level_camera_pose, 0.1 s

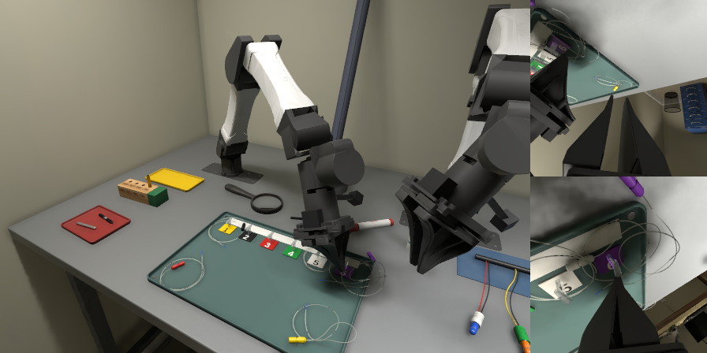R 137 397 416, 15 85 -51, 81 -40 -43, 0. L 220 307 325, -57 82 -10, 17 -1 -99, 14. Camera 422, 0 46 89, 100 1 0
R534599354515585449581460457000 L555577331443582490517499401014

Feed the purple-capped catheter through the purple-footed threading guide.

R534599354515584449581460457017
